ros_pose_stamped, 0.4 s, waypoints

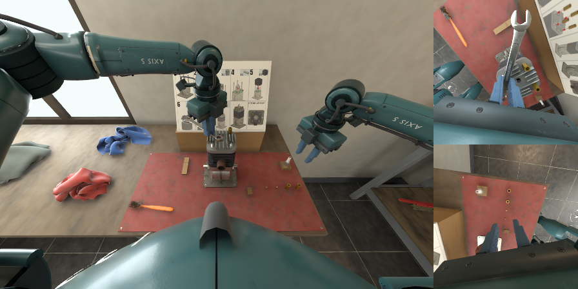R 419 -292 223, 1 0 -100, -94 -34 -1, 31. L 468 23 285, 1 0 -100, 73 -68 1, 12. Base. Head 0 46. Camera 110 0 591, 70 0 -72, 0 -100 0
right_pose: {position: {x: 0.4187, y: -0.2916, z: 0.2226}, orientation: {x: -0.820, y: 0.572, z: -0.002, w: 0.002}}
right_gripper: {position: 0.0310}
left_pose: {position: {x: 0.4680, y: 0.0230, z: 0.2851}, orientation: {x: 0.918, y: 0.397, z: 0.003, w: 0.003}}
left_gripper: {position: 0.0118}
base: {forward: 0.0000, left: 0.0000, turn_left: 0.000}
head: {pan: -0.001, tilt: 0.801}

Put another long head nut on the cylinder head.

right_pose: {position: {x: 0.4137, y: -0.3093, z: 0.0692}, orientation: {x: -0.865, y: 0.501, z: 0.000, w: -0.003}}
left_pose: {position: {x: 0.4682, y: 0.0234, z: 0.2858}, orientation: {x: 0.918, y: 0.397, z: 0.003, w: 0.003}}
left_gripper: {position: 0.0000}
base: {forward: 0.0001, left: 0.0000, turn_left: 0.000}
